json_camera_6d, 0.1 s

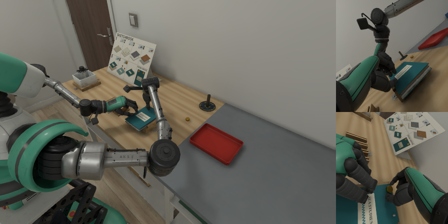R -107 -37 953, 0 76 65, -18 -64 75, 17, tips 14 24 125, 15 69 125, 7 44 74, -10 41 66, -22 39 59. L -173 2 901, 62 43 65, -70 69 21, 11, tips 15 -35 123, 24 -61 125, 6 -60 125, -10 -40 66, -22 -39 60. Base. Camera 638, -1 -78 -63
{"right": {"position": [-0.107, -0.037, 0.953], "rotation": [-0.983, 0.121, -0.136, -0.182, -0.640, 0.746], "gripper": 0.017, "thumb": [0.014, 0.024, 0.125], "index": [0.015, 0.069, 0.125], "middle": [0.007, 0.044, 0.074], "ring": [-0.010, 0.041, 0.066], "little": [-0.022, 0.039, 0.059]}, "left": {"position": [-0.173, 0.002, 0.901], "rotation": [0.358, 0.587, -0.726, -0.696, 0.686, 0.211], "gripper": 0.011, "thumb": [0.015, -0.035, 0.123], "index": [0.024, -0.061, 0.125], "middle": [0.006, -0.060, 0.125], "ring": [-0.010, -0.040, 0.066], "little": [-0.022, -0.039, 0.060]}, "base": [0.000, 0.000, 0.000]}

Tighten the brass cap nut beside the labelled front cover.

{"right": {"position": [-0.106, -0.036, 0.954], "rotation": [-0.983, 0.120, -0.137, -0.182, -0.642, 0.745], "gripper": 0.016, "thumb": [0.014, 0.024, 0.125], "index": [0.015, 0.068, 0.125], "middle": [0.007, 0.044, 0.074], "ring": [-0.010, 0.041, 0.066], "little": [-0.021, 0.039, 0.059]}, "left": {"position": [-0.171, 0.009, 0.909], "rotation": [0.360, 0.587, -0.725, -0.702, 0.682, 0.204], "gripper": 0.031, "thumb": [0.014, -0.015, 0.127], "index": [0.024, -0.061, 0.125], "middle": [0.006, -0.060, 0.125], "ring": [-0.010, -0.040, 0.066], "little": [-0.021, -0.039, 0.060]}, "base": [0.000, 0.000, 0.000]}
